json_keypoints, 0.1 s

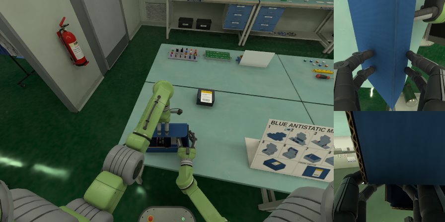R 510 -111 938, 100 -8 0, 8 100 3, 17, tips 18 -17 147, 18 16 147, -18 17 147, -18 -17 147. L 515 18 998, -9 1 -100, -100 2 9, 59, tips 19 37 146, 18 -38 146, -18 -37 147, -18 38 147. Base. Head 0 52. Camera 107 0 1658, 62 0 -78, 0 -100 0
{"right": {"points": [390.4, -100.4, 938.4, 508.4, -129.0, 937.4, 511.6, -92.1, 938.6], "thumb": [18.5, -16.9, 146.7], "index": [18.4, 16.2, 146.5], "middle": [-18.4, 16.5, 146.6], "ring": [-18.4, -16.8, 146.5]}, "left": {"points": [525.8, 17.5, 1118.0, 475.4, 19.0, 1002.1, 554.2, 17.3, 994.9], "thumb": [18.5, 37.4, 146.5], "index": [18.4, -37.8, 146.4], "middle": [-18.4, -37.3, 146.6], "ring": [-18.4, 38.2, 146.9]}, "base": [0.0, 0.0, 0.000], "head": [0.001, 0.902]}

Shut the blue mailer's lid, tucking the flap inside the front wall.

{"right": {"points": [387.4, -99.8, 937.7, 505.4, -128.4, 936.7, 508.6, -91.4, 937.9], "thumb": [18.4, -16.7, 146.6], "index": [18.4, 16.7, 146.4], "middle": [-18.4, 16.2, 146.5], "ring": [-18.4, -16.5, 146.4]}, "left": {"points": [526.6, 18.2, 1116.3, 477.9, 19.5, 1000.2, 553.9, 18.0, 993.4], "thumb": [18.5, 35.8, 146.3], "index": [18.4, -37.5, 146.3], "middle": [-18.4, -36.3, 146.6], "ring": [-18.4, 36.2, 145.9]}, "base": [0.2, -0.1, 0.000], "head": [0.003, 0.902]}
